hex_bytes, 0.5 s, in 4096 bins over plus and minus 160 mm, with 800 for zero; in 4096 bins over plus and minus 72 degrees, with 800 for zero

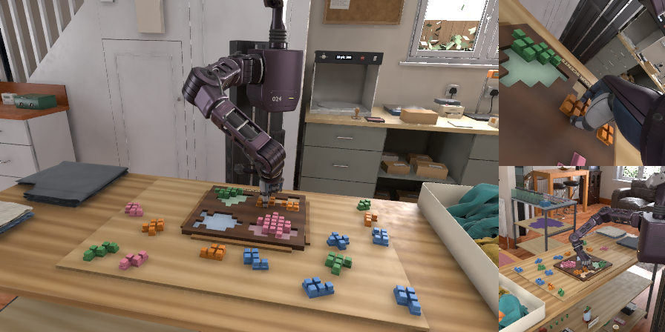R 62 409 769, 1 100 -1, 18 0 98, 16, tips 12 20 104, 12 58 105, 5 38 53, -9 36 47, -18 35 43. Base. Camera 444, 1 36 93, 100 -3 0

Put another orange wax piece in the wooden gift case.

8058057D5800800800BE27FA7418207EE8C9822800800800800800800800800800800800800
